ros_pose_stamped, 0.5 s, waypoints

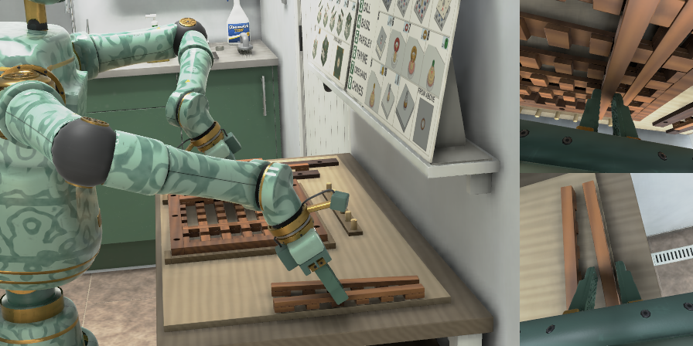R 548 -433 37, 49 0 -87, -1 -100 0, 28. L 458 84 64, 52 4 -85, 1 100 5, 17. Base. Camera 300 -1679 606, 10 95 -28, 99 -12 -5
right_pose: {position: {x: 0.5479, y: -0.4331, z: 0.0371}, orientation: {x: 0.967, y: -0.004, z: 0.254, w: 0.001}}
right_gripper: {position: 0.0276}
left_pose: {position: {x: 0.4580, y: 0.0837, z: 0.0638}, orientation: {x: 0.012, y: 0.962, z: 0.023, w: 0.271}}
left_gripper: {position: 0.0166}
base: {forward: 0.0000, left: 0.0000, turn_left: 0.000}

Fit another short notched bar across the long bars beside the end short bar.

right_pose: {position: {x: 0.5481, y: -0.4327, z: 0.0377}, orientation: {x: 0.965, y: -0.004, z: 0.261, w: -0.002}}
left_pose: {position: {x: 0.4595, y: 0.0833, z: 0.0485}, orientation: {x: 0.013, y: 0.966, z: 0.024, w: 0.258}}
left_gripper: {position: 0.0001}
base: {forward: 0.0002, left: 0.0000, turn_left: 0.000}
